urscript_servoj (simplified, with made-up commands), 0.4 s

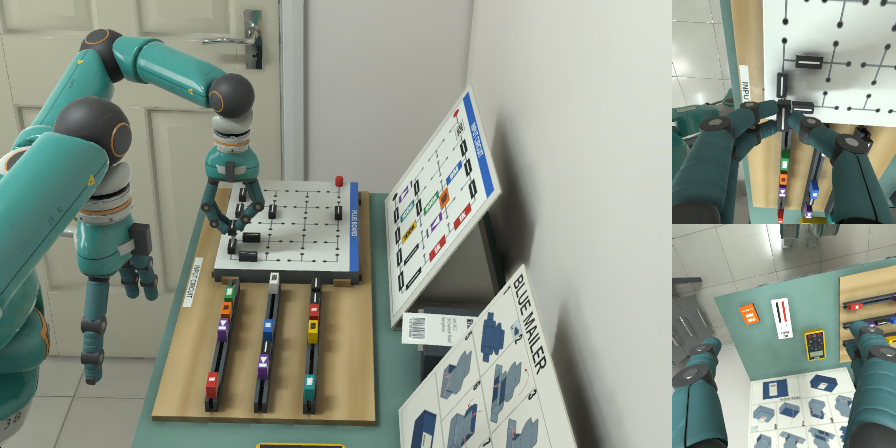R joints 149 71 -74 107 131 -107 -14, 372 -146 305, 0 0 -100, 0 100 0, 126, tips 0 -75 146, 12 74 147, -12 74 147. L joints 110 118 -74 126 -68 91 42, 348 401 110, -3 -1 -100, 99 15 -4, 8, tips 0 12 144, 12 -13 146, -12 -13 146. Torso joints 389. Base. Camera 730 -906 931, -13 84 -52, 99 16 2
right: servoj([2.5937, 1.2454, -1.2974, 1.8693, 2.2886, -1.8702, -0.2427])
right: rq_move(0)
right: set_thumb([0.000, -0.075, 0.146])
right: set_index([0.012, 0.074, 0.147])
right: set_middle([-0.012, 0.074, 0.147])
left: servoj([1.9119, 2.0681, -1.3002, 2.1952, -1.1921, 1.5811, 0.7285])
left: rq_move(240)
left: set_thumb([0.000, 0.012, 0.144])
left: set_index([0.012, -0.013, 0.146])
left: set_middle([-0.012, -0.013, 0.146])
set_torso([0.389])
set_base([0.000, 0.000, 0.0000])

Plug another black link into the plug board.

right: servoj([2.5948, 1.2451, -1.2974, 1.8683, 2.2886, -1.8716, -0.2429])
left: servoj([1.8616, 2.1919, -1.3607, 2.0682, -1.2121, 1.5825, 0.4600])
left: rq_move(255)
left: set_thumb([0.000, -0.014, 0.130])
left: set_index([0.012, 0.009, 0.136])
left: set_middle([-0.012, 0.009, 0.135])
set_base([0.000, 0.000, -0.0001])
